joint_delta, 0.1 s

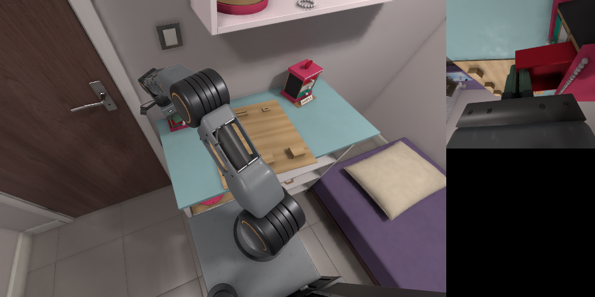R joints -17 47 73 -13 69 -68, 581 120 949, -9 -25 -96, 100 0 -9, 3. Torso joints 521. Base. Camera 6 141 1536, 51 -20 -83, -37 -93 0

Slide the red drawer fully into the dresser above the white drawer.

R500505494496498502497
